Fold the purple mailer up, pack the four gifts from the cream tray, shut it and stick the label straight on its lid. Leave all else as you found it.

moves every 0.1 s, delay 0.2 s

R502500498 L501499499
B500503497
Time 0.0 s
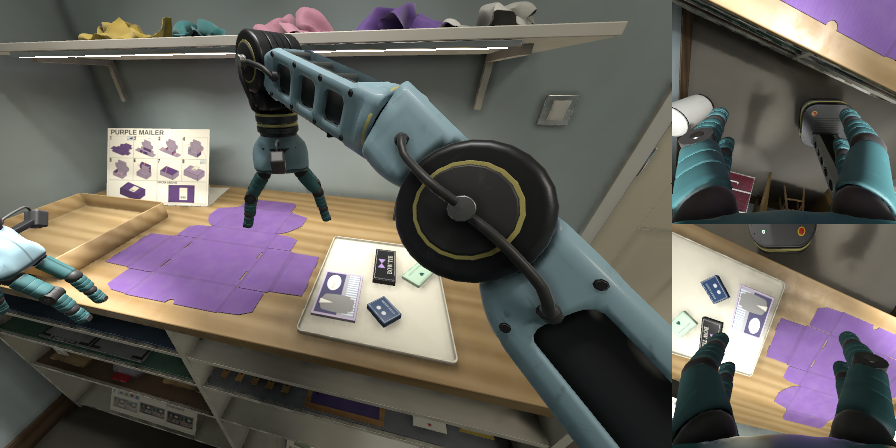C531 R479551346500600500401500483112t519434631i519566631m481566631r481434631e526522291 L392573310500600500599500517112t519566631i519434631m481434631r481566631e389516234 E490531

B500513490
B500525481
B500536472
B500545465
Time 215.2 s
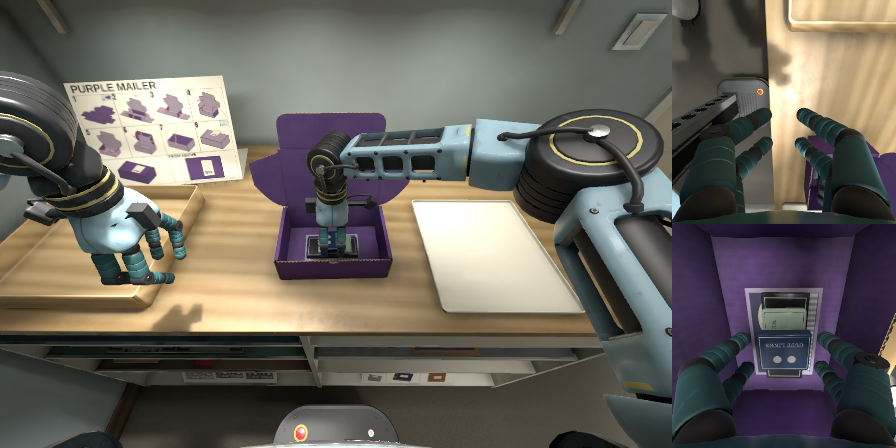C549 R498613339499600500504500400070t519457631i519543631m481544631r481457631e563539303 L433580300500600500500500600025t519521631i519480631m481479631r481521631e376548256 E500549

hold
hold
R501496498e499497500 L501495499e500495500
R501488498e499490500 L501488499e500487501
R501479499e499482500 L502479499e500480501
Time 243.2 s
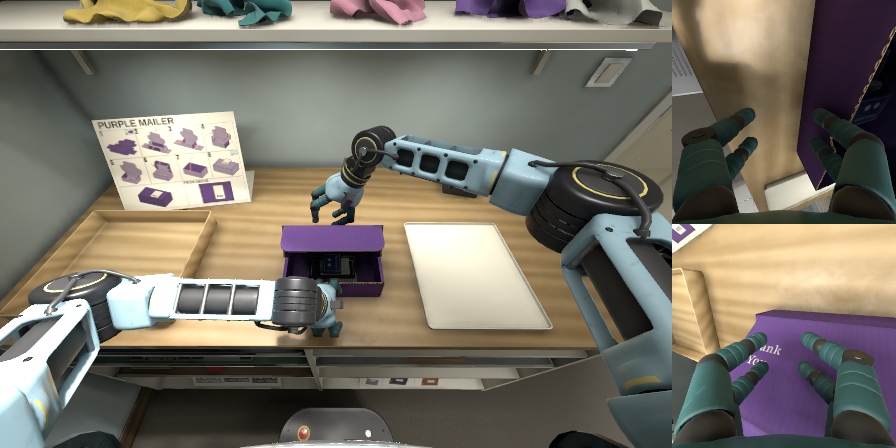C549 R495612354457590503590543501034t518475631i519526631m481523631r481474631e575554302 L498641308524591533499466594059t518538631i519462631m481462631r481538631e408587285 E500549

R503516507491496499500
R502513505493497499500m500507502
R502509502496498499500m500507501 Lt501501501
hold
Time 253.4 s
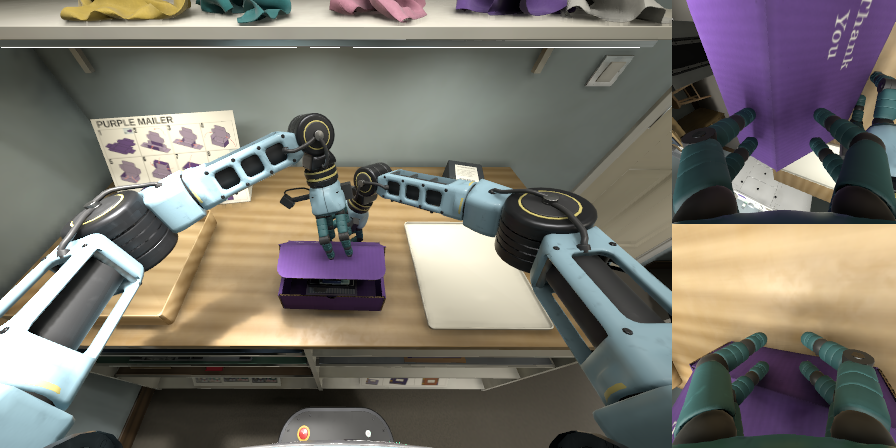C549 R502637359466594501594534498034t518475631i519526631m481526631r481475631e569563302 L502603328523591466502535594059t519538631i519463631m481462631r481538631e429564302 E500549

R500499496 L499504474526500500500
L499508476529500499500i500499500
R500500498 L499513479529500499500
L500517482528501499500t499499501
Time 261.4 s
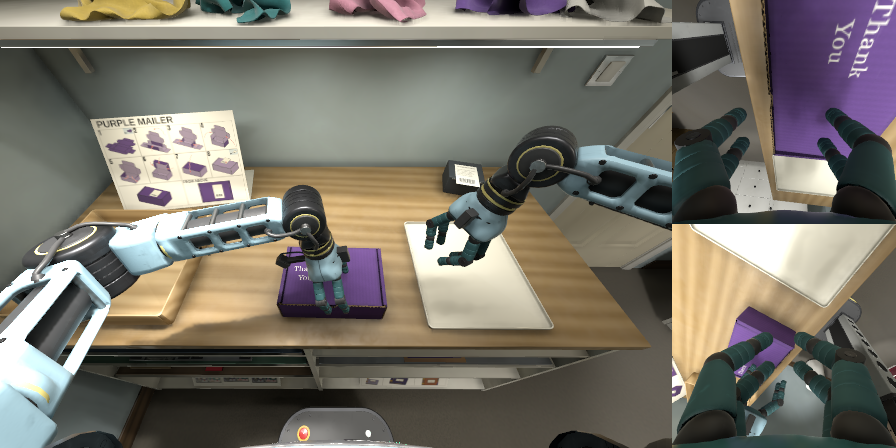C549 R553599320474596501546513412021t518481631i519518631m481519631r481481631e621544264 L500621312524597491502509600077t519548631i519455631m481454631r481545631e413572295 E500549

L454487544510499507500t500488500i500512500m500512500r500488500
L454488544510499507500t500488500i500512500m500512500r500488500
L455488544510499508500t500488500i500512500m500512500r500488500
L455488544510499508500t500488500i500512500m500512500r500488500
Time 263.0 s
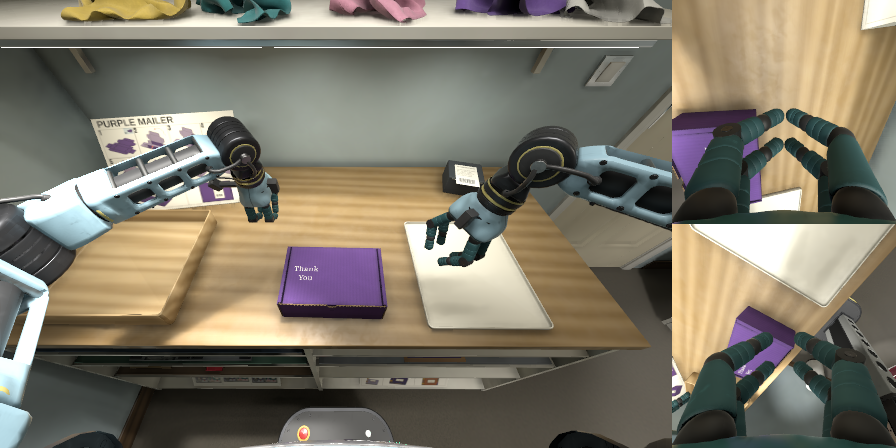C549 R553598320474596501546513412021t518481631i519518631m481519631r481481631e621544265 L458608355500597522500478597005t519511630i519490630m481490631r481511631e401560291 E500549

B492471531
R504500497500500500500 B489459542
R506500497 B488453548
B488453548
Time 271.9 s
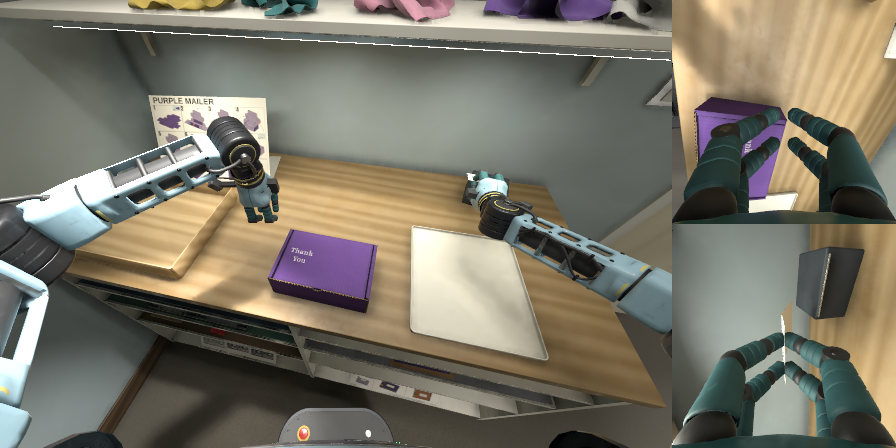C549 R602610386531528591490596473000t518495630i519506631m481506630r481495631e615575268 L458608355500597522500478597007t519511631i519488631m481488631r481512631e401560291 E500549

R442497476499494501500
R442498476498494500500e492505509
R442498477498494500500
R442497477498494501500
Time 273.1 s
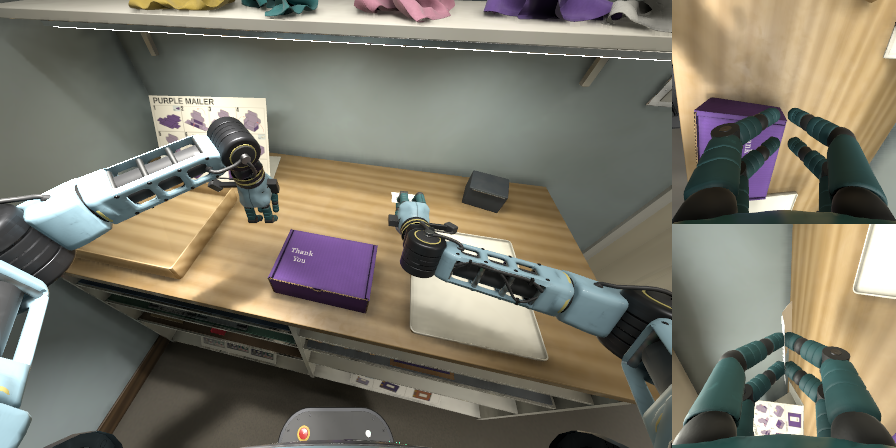C549 R543608362512535593494594466000t518495630i519506631m481506630r481495631e605584277 L458608355500597522500478597007t519511631i519488631m481488631r481512631e401560291 E500549

R444498476498494501500t500512494i500479487r500522487
R444498476498494500500
R444497476499494500500e461509517
R444497477499494501500
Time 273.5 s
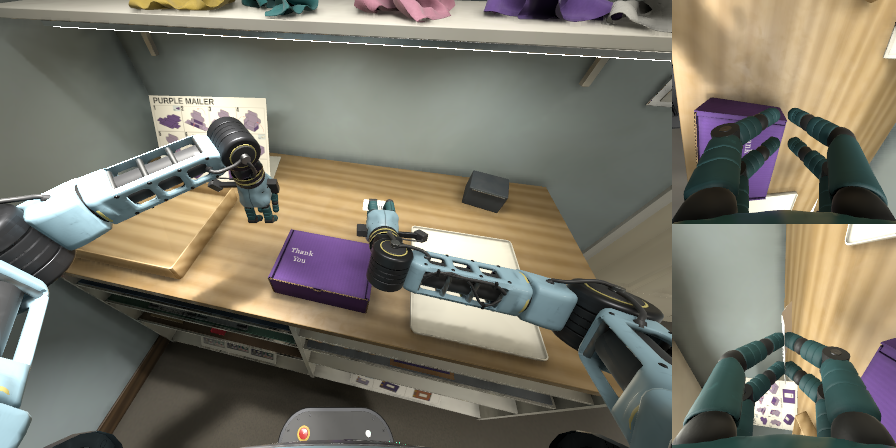C549 R524608355506537593496593463000t518495630i519505631m481506630r481495631e594589282 L458608355500597522500478597007t519511631i519488631m481488631r481512631e401560291 E500549

R443497476498494501500
R444497477498494501500
R447497477498494500500
R452498479499495500500
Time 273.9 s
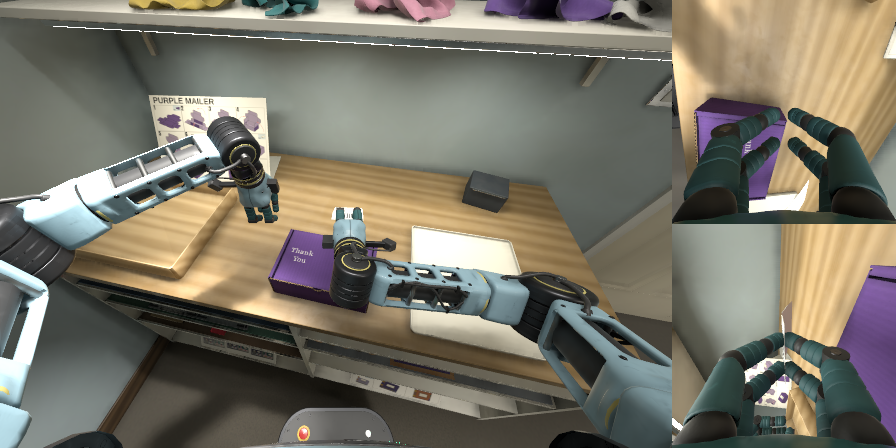C549 R502607346499539592498592461000t518495630i519505630m481506630r481495631e576593289 L458608355500597522500478597007t519511631i519488631m481488631r481512631e401560291 E500549

R464498484499496500500
R479499490
hold
hold
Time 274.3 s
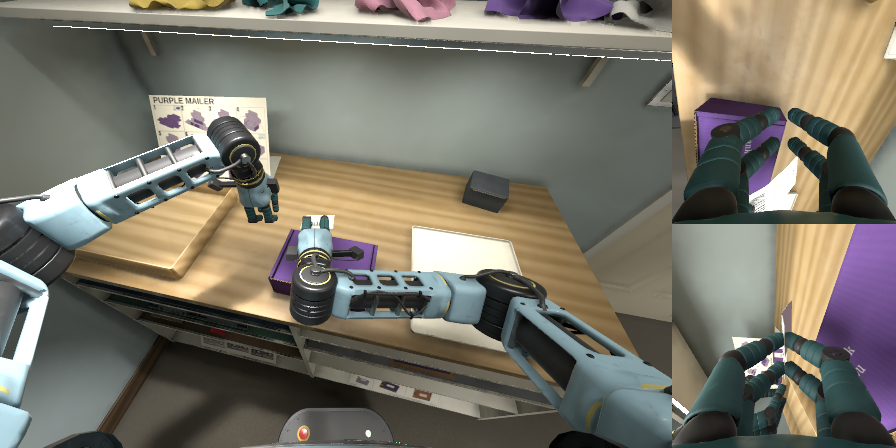C549 R488607340495540591500592460000t518495630i519505630m481506630r481495631e566594290 L458608355500597522500478597007t519511631i519488631m481488631r481512631e402560291 E500549

hold
hold
hold
hold
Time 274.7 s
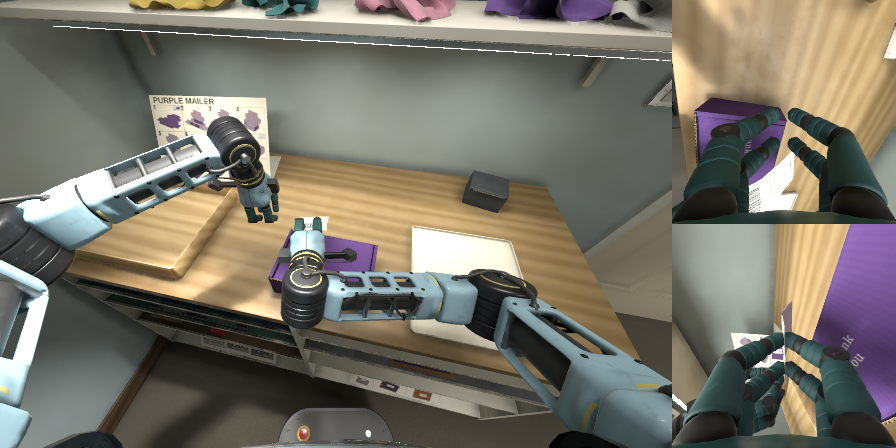C549 R485606340494541591501591459000t518495630i519505630m481506630r481495631e564594290 L458608355500597522500478597007t519511631i519488631m481488631r481512631e401560291 E500549

R502500499
hold
hold
R502499499
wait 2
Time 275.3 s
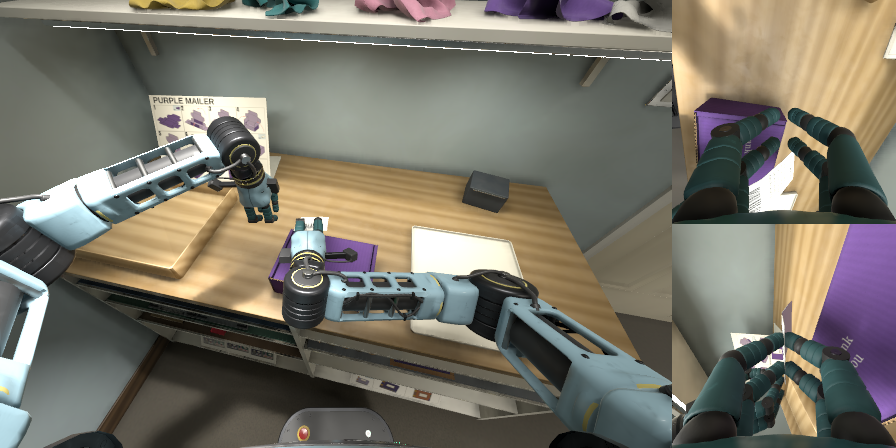C549 R486607340494541591501591459000t518495630i519505630m481506630r481495631e565594290 L458608355500597522500478597007t519511631i519488631m481488631r481512631e401560291 E500549

hold
B499501499
B495505489
B487513472
B480521456
B475526447
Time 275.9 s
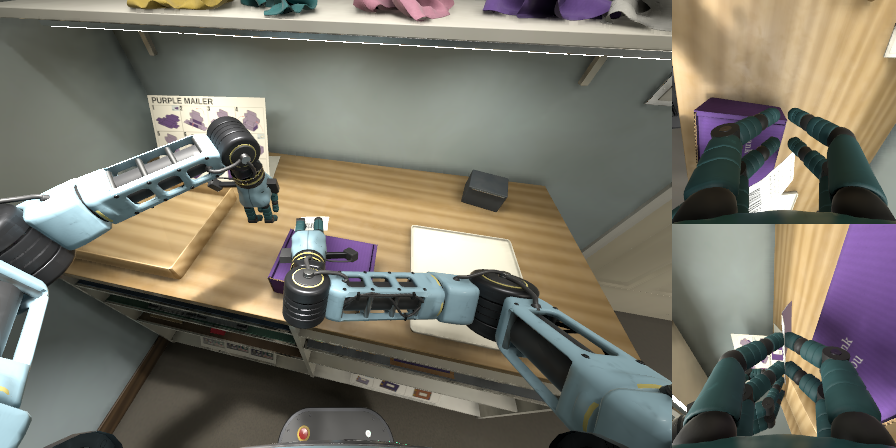C549 R486607339494541591500591459000t518495630i519505630m481506630r481495631e565594289 L458608354500597522500478597007t519511631i519488631m481488631r481512631e401560290 E500549

B474527446
B477524452
B484517466
B493508484
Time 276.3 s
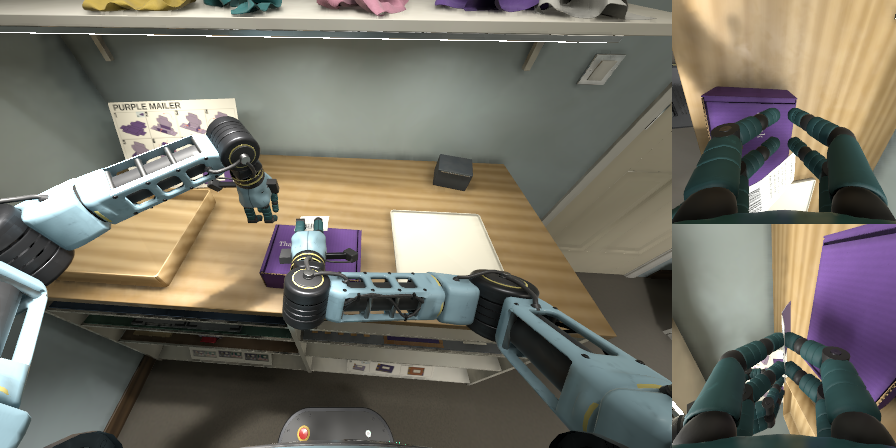C548 R486606340494540591501591460000t518495630i519505630m481506630r481495631e565594289 L458608355500597523500477597007t519511631i519488631m481488631r481512631e402560292 E500549

hold
hold
hold
hold
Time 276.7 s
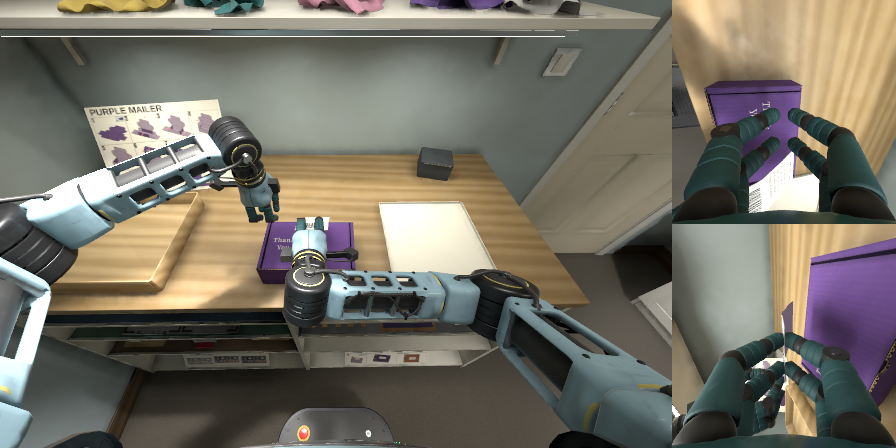C549 R486607340494541591500591459000t518495630i519505630m481506630r481495631e566594290 L458608355500598522500478598007t519511631i519488631m481488631r481512631e402560291 E500549

hold
hold
hold
hold
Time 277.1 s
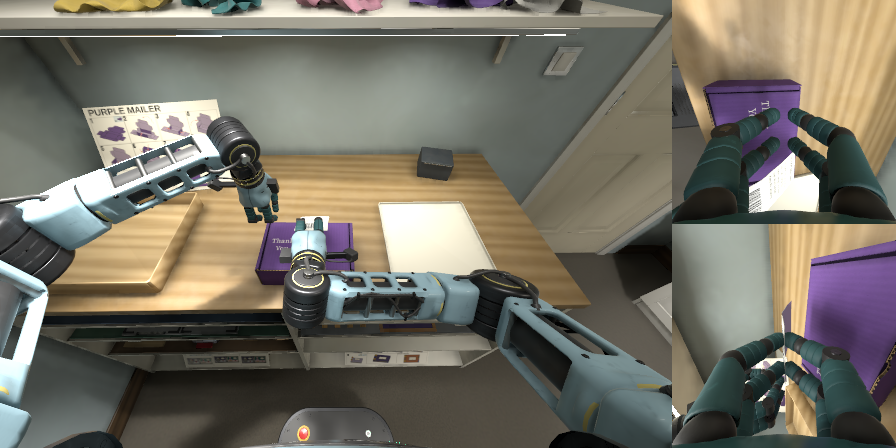C549 R486606340494540591501591459000t518495630i519505630m481506630r481495631e565594290 L458608355500597523500477597007t519511631i519488631m481488631r481512631e401560291 E500549

hold
hold
hold
hold
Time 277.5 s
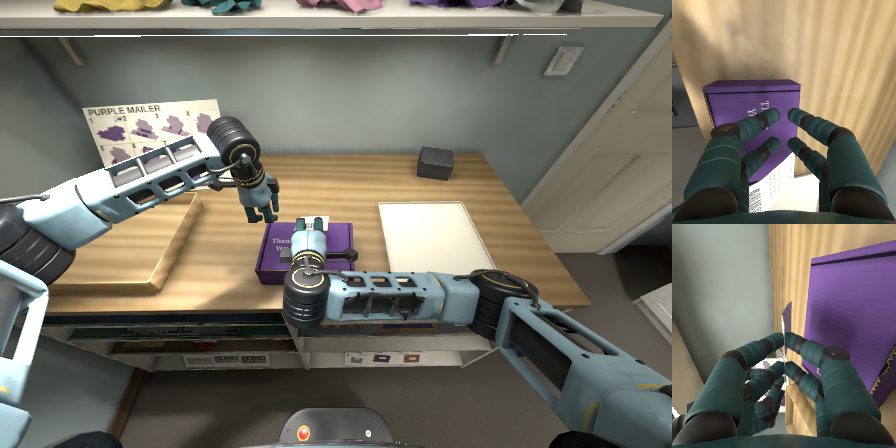C549 R486607340494541591500591459000t518495630i519505630m481506630r481495631e565594290 L458608355500597522500478597007t519511631i519488631m481488631r481512631e401560291 E500549

R501509498499500500500
R501518496497500500500 L504500500
R501526495496500501500 L517505503
R501528494496500501500 L533511506
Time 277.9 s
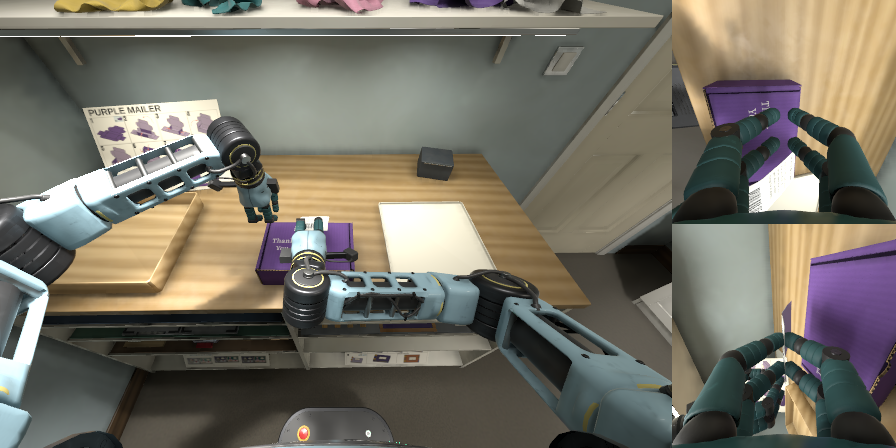C549 R486607340494541591501591459000t518495630i519505630m481506630r481495631e565594290 L458608355500597522500478597007t519511631i519488631m481488631r481512631e401560291 E500549

R501528494496500501500 L548518510501500500500
R501526495497500500500 L558521512502501500500
R501522495497500500500 L556521512
R500518494 L549520510502501500500
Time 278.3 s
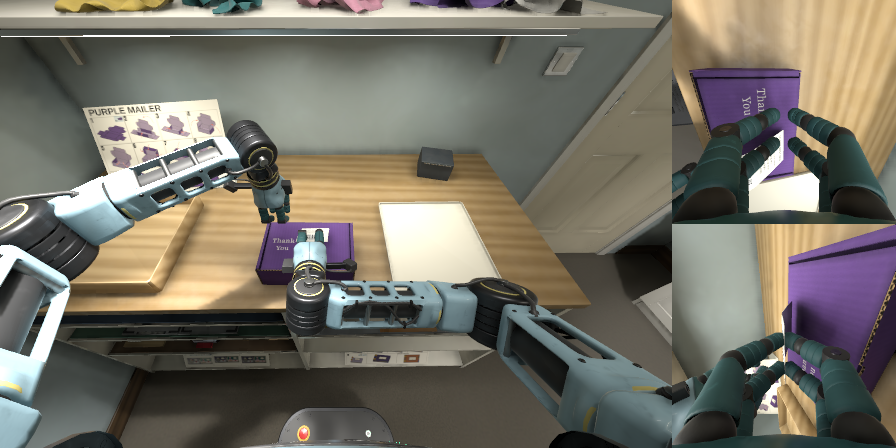C549 R486616338494545589500589455000t518495630i519505630m481506630r481495631e566597288 L467611357500597522500478597007t519511631i519488631m481488631r481512631e409561295 E500549

R500515494 L534520506
R500513494500500500500 L521520503
R500509495 L510521501
L503521500501500500500
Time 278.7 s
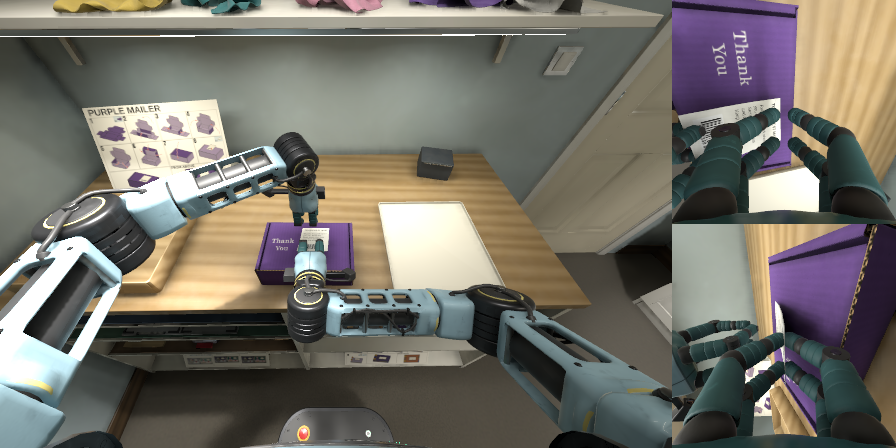C549 R485624336494547588500588453000t518495630i519505630m481506630r481495631e565600285 L484620361500597523501477597007t519511631i519488631m481488631r481512631e424565301 E500549

L501518499
L500514499
L500510499
L500508499
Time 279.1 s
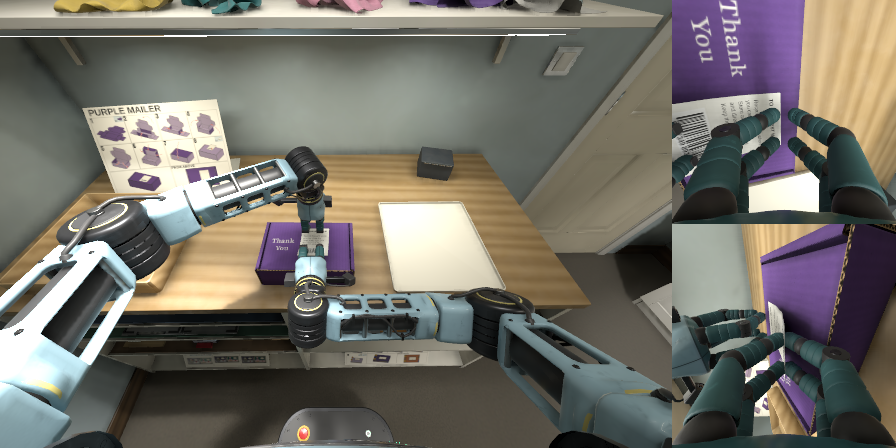C549 R486626336494547588500588453000t518495630i519505630m481506630r481495631e565600285 L486626361500597524501476597007t519511631i519488631m481488631r481512631e426568300 E500549

hold
hold
hold
L500503501i500498501
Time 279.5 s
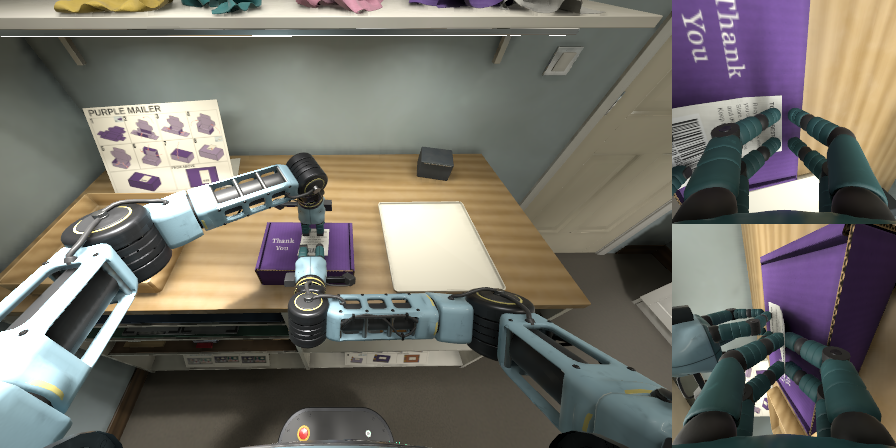C549 R486626336494547588500588453000t518495630i519506630m481506630r481495631e565600285 L486628362500597524501476597006t519511631i519489631m481489631r481512631e426569301 E500549

L500503502m500498501
L500503504
Rt500509496i500483490m500483490r500517491 L500504505i500498501m500498501
R500498499t500503499i500494497m500494497r500506497 Lm500497501
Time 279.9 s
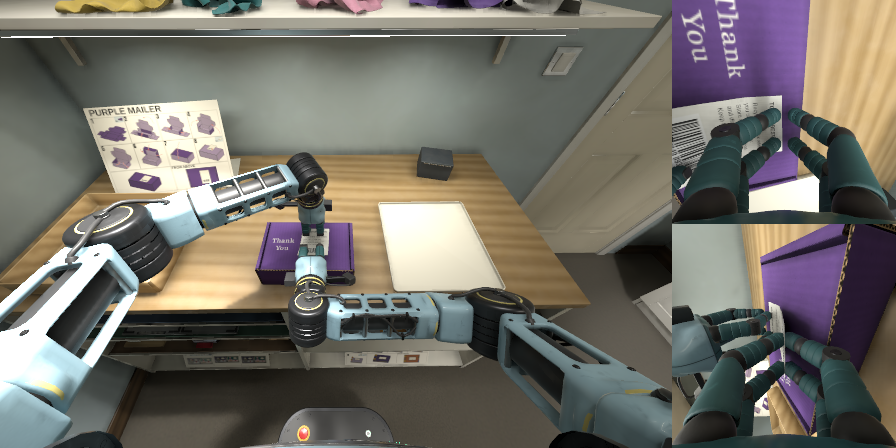C548 R486626336494547588500588453000t518495630i519506630m481506630r481495631e565600285 L486628362500597524501476597006t519511631i519489631m481489631r481512631e426569301 E500549

R500497499t500499500i500501500m500501500r500499500 Li500497501
R500496500t500497500i500503500m500503500r500497500
R500496500t500495500i500505500m500505500r500495500
R500496499t500489500i500511500m500511500r500487500
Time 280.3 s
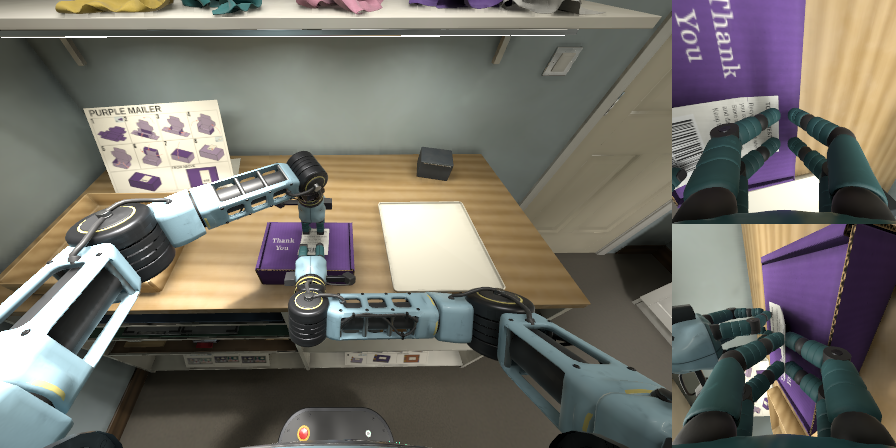C548 R486625336494547588500588453000t518493630i519508631m481508631r481493631e565600286 L486628363500597524501476597007t519511631i519488631m481488630r481512631e427569301 E500549

R500496499i500512499m500509500r500490500 Li500498502m500498502
R501496499i500510499m500506500
R501496499t500498501i500506499m500502500
R501497498
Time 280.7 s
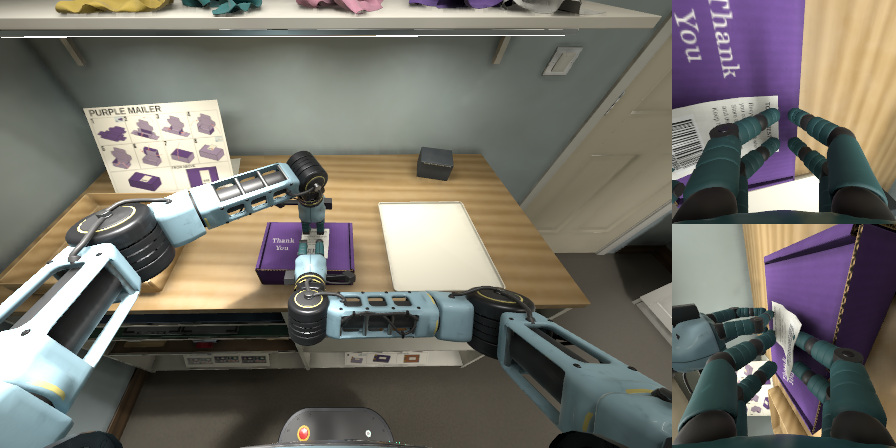C548 R486624337494547588500588453022t518483630i519521631m481518631r481483631e565600286 L486628363500597524501476597007t519511631i519488631m481488631r481512631e427568301 E500549

R501498497i500500499
R501499492i500498499
R501499487i500497499 Li500497501
R501500481i500496499
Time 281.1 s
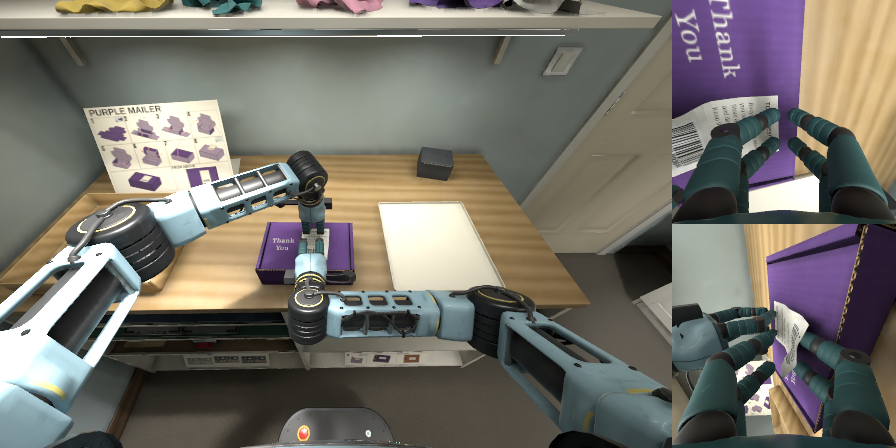C548 R486624336493547588500588453025t518482631i519523631m481518631r481482631e566599286 L486628363500597524501476597007t519511631i519488631m481488631r481512631e427568301 E500549

R501500478t500495500i500501499m500505500r500495500 L499505499
R500499476501501500500i500503499 L499504492
R500500475 L499504486m500496502
R504500472502500500500 L499504481i500495502m500494502
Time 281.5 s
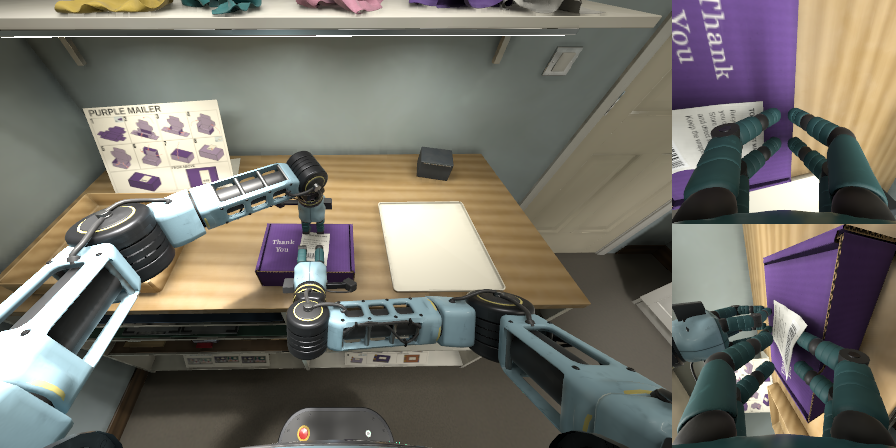C548 R486623330493546588500589453028t518479631i519522630m481521631r481479631e565601285 L486628363500597524501476597005t519511631i519490630m481491631r481512631e426569301 E500549

R512501470503500500500 L499503478
R529506476504500500500 L500503477i500492503m500491503
R544510485504501500500i500500501 L500503477m500490503
R550512493503501500500 L501503478i500491503m500490503
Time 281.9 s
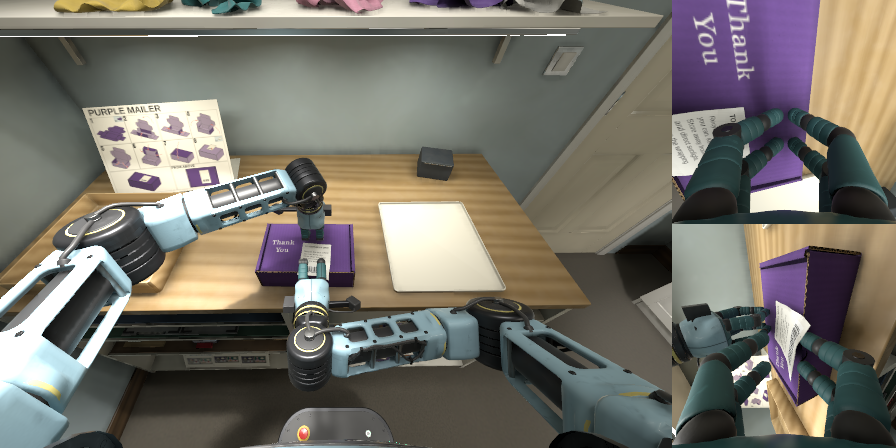C549 R490624320493544590500590456031t518477631i519524630m481523631r481477631e569603282 L486629356500597525501475597004t519511631i519491630m481492630r481512631e423569300 E500549

R546511497 L501504478i500491503m500490503
R530508498502500499500 L500504477i500491503m500490503
R515504499 L499504477i500490503m500489503
Ri500499500 L498504477
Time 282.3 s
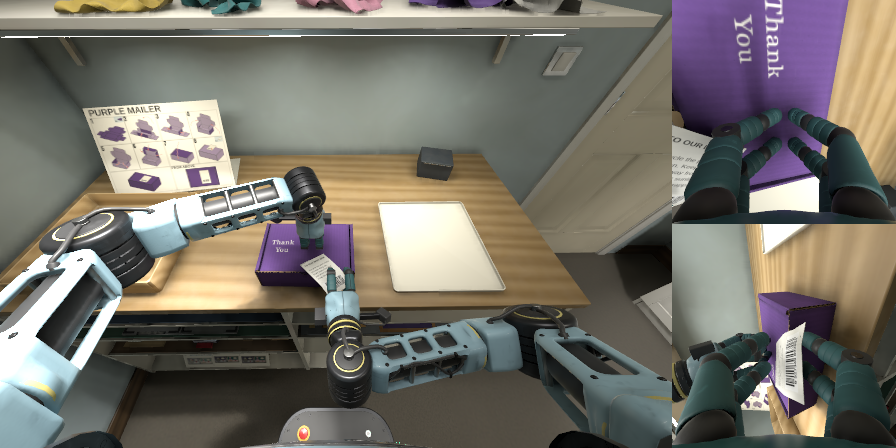C549 R503627318493541591499591458031t518477631i519524631m481523631r481477631e580602279 L486629351500597525501475597005t519511631i519490630m481490630r481512631e420570299 E500549

L499504477i500490503m500489503
L499505477i500490503
L500505478m500489503
L500505484
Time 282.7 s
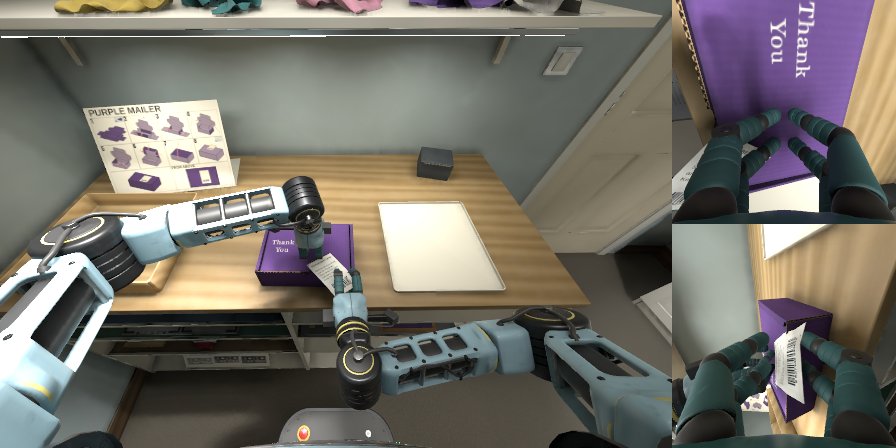C549 R505628319494540591500591459030t518477631i519524631m481523631r481477631e584601278 L486629344501597525501475597006t519511631i519489631m481489631r481512631e417570297 E500549

Ri500499501
L499504495i500489503
Lm500488503
hold
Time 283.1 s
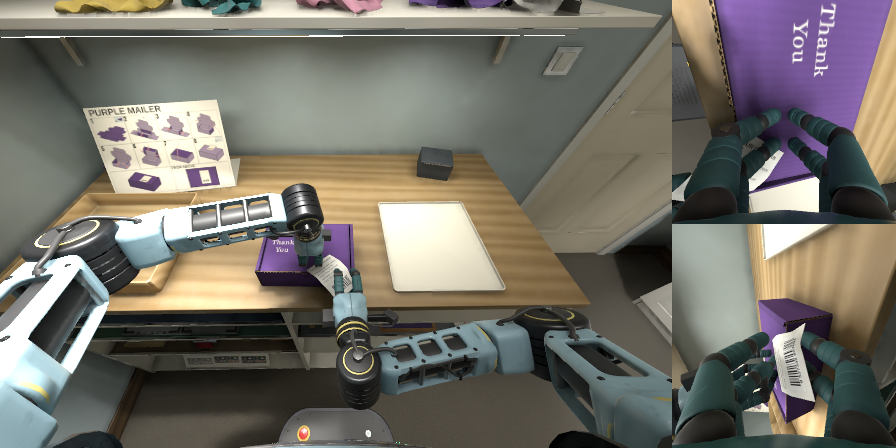C549 R505628319494540591500591459030t518477631i519523631m481523631r481477631e584601278 L486629340500597525501475597006t519511631i519489631m481489630r481512631e415571297 E500549

hold
Ri500500499 Li500488503
Li500488504m500488504
R499500499
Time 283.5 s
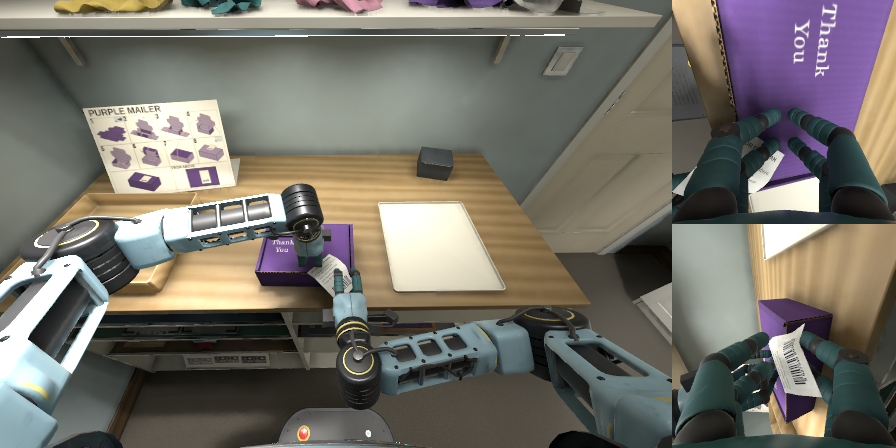C549 R505628319494540591500591459029t518477631i519523632m481523631r481477631e584601278 L486629339500597525501475597006t519511631i519489631m481488630r481512631e415571296 E500549

Li500488504m500488504
hold
hold
Li500488503
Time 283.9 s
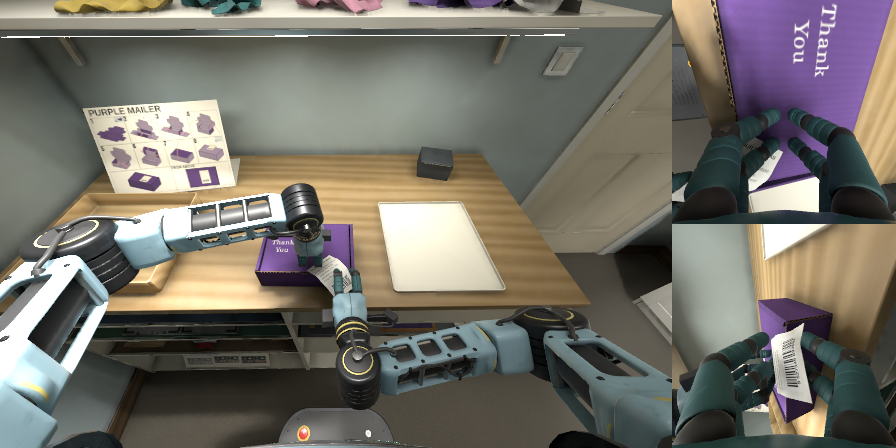C549 R505628319494540591500591459029t518477631i519523631m481523631r481477631e584601278 L486629339500597525501475597007t519511631i519489631m481488631r481512631e415571296 E500549

R500499499500498500500
R500499498501493501500
R501499496503487501500 Li500487503
R502499495504482501500i500501500
R502498494505479502500
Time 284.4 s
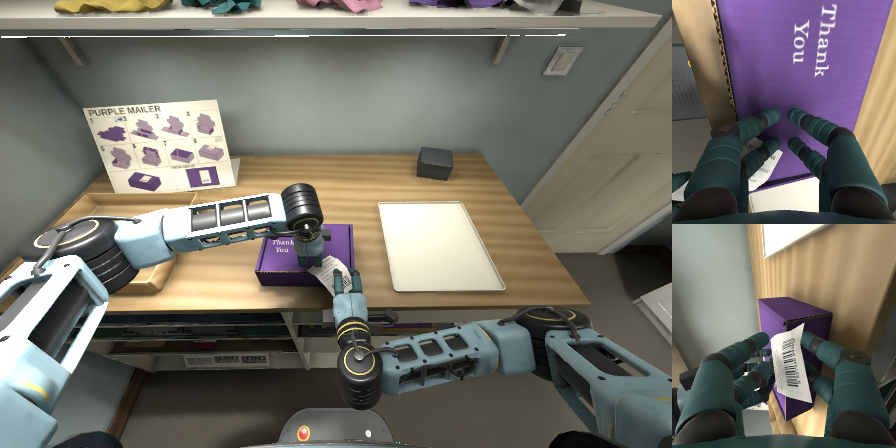C549 R505628318489540591501592460029t518477631i519523631m481523631r481477631e587599278 L486629339500597525501475597007t519511631i519488631m481488631r481512631e415571296 E500549

R502499494505477502500
R502499494505476502500
R503499494504476502500e534470493
R503499494504476502500e532470492 Lm500487503
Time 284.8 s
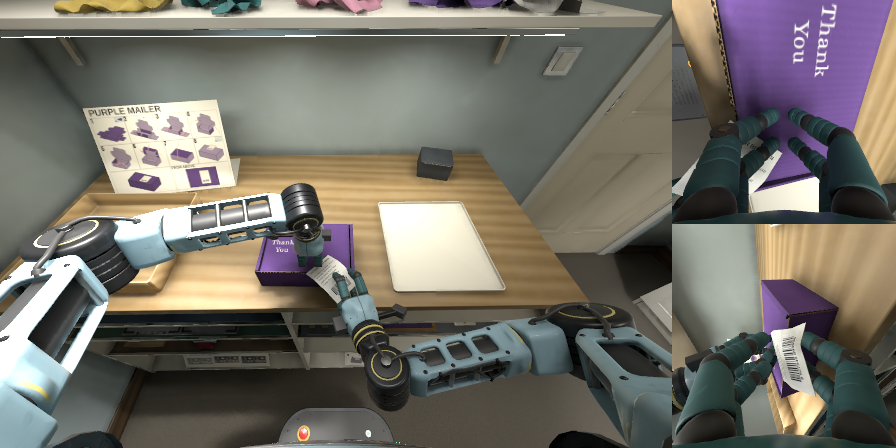C549 R505628317467534588509594467030t518477631i519523631m481523631r481477631e599592276 L485629339500597525501475597007t519511631i519488631m481488631r481512631e415571296 E500549

R503498494504476502500 Li500488504m500487504
R503499494504477502500
R503499495504480502500
R503500496503485501500i500499500
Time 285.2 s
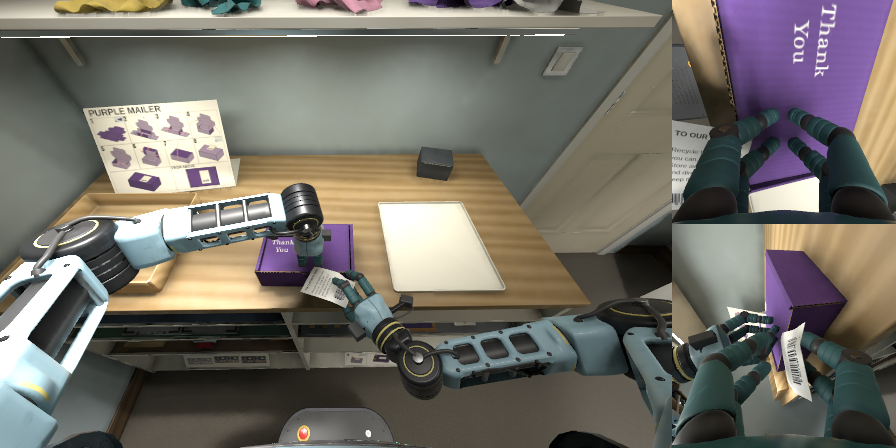C549 R505627315446530579514595474030t518477631i519524631m481523631r481477631e606585274 L485629339500597525501475597008t519511631i519488631m481488631r481512631e414571296 E500549

hold
Li500489503m500488503
hold
Rt500506500i500501500m500496500r500505500
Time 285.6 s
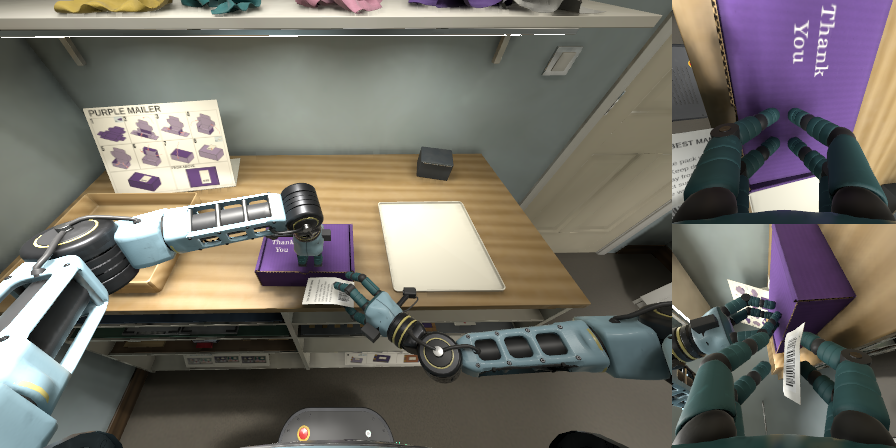C549 R506627313432526568517597480030t518477631i519523631m481523631r481477631e612579270 L485629339500597525501475597008t519511631i519488631m481488631r481512631e414571296 E500549

hold
Rt500506500m500496500r500505500
Rt500506500m500496500r500505500
Rt500506500m500496500r500505500
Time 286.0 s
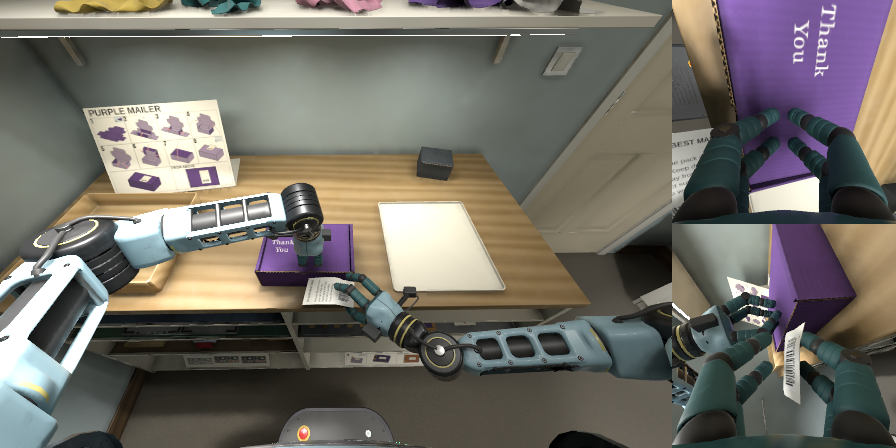C549 R506627313431526568517597480026t518481631i519523631m481521631r481480631e612579270 L485629339500597525501475597007t519511631i519488631m481488631r481512631e415571296 E500549

Rt500506499m500496500r500505500
Rt500506499m500496500r500505500
Rt500505500m500496500r500505500
Rt500504500m500496500r500505500
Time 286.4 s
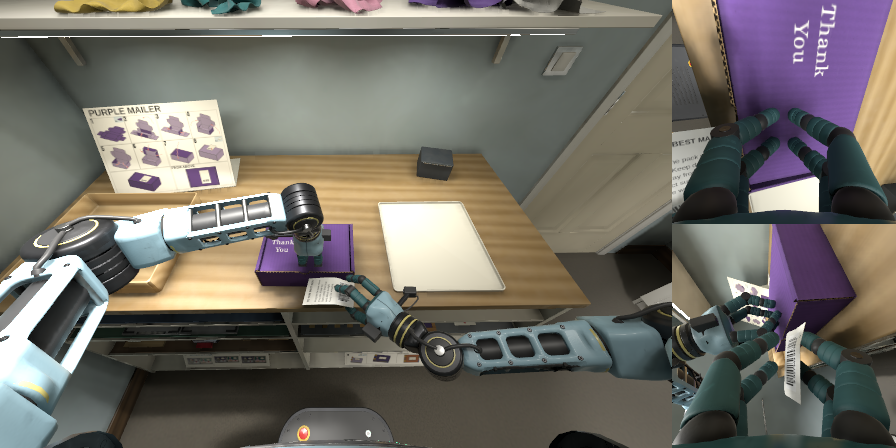C549 R506627313431526568517597480019t518489631i519524631m481516631r481486631e612579270 L485629339500597525501475597007t519511631i519488631m481488631r481512631e415571296 E500549

Rt500504500m500496500r500505500
Rm500496500r500505500
Rm500496500r500505500
Rm500496500r500503500
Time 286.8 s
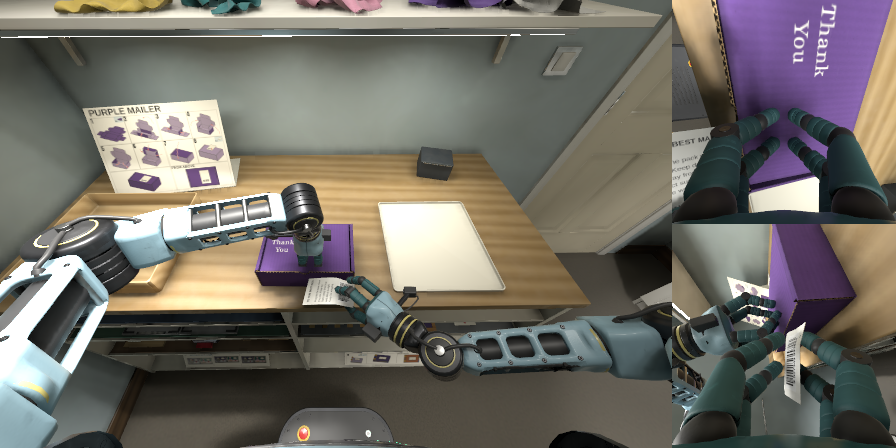C549 R506627313431526568517597480013t518494631i519524631m481512631r481491631e612579270 L485629339500597525501475597007t519511631i519488631m481488631r481512631e415571296 E500549

Ri500499500m500499500r500501499
Rt500503499i500494499m500495498r500506497
Rt500506497i500489497m500490495r500511494
Rt500507496i500488496m500488494r500513493 Li500490503
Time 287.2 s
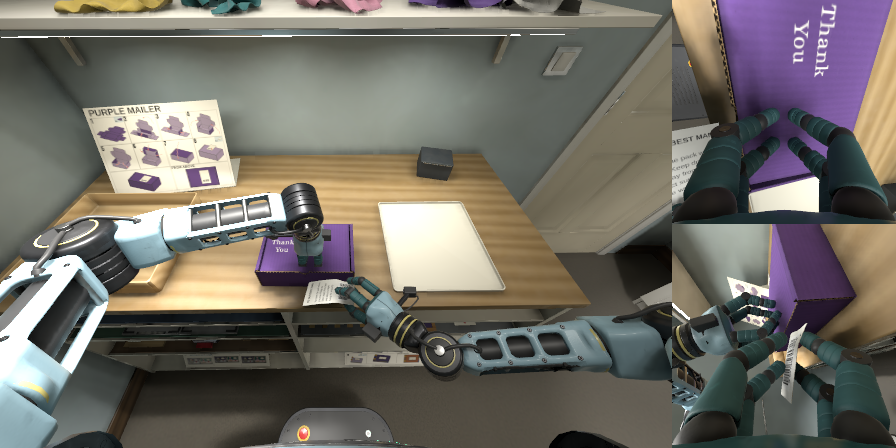C549 R506627313431526568517597480011t518496631i519524631m481509631r481494632e612579270 L485629339500597525501475597007t519511631i519488631m481488631r481512631e415571296 E500549

Rr500512494
Ri500495499r500512494
Rt500502499i500497499m500488494
L499502499
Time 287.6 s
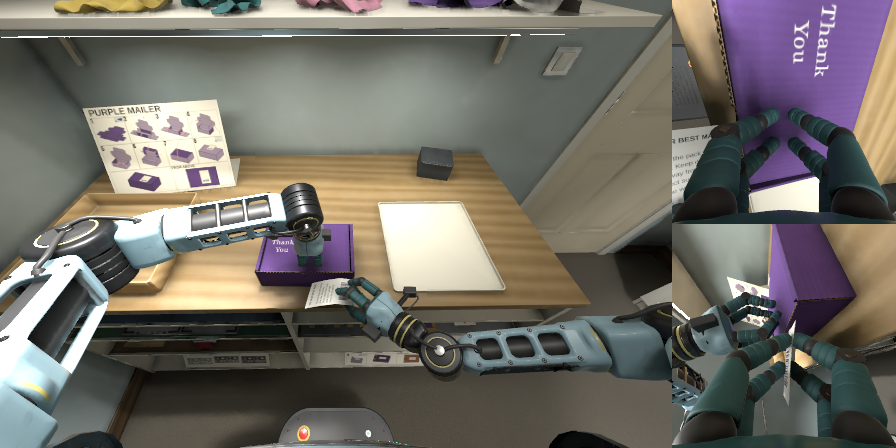C549 R506627313431526568517597480000t518501628i519515628m481508630r481496630e612579270 L485629339500597525501475597007t519511631i519488631m481488631r481512631e415571296 E500549

L497489502
L492474507499501501500t500507500i500484501m500482501r500506500
L480465515499508503500t500508500r500507500
R499497499 L466464521497517505500i500499498m500500498
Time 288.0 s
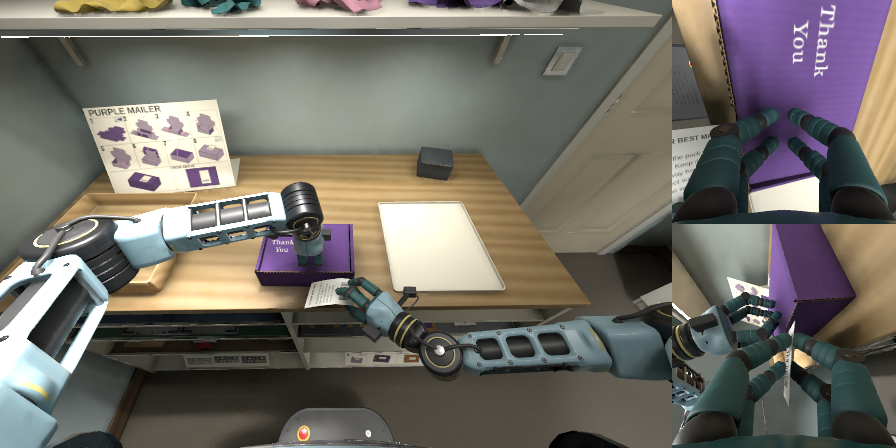C549 R506627313431526568517597480000t518501628i519515629m481508630r481496630e612579270 L485628339500597524501476597011t519511631i519484633m481484633r481512631e414570296 E500549

R499482498 L454471526496524508500i500505498m500507498
R499465498 L446477528495529509500i500507499m500508499
R498450499r500512494 L443481529494531510500
R495444502500501499500e505474507 L442483529494532510500
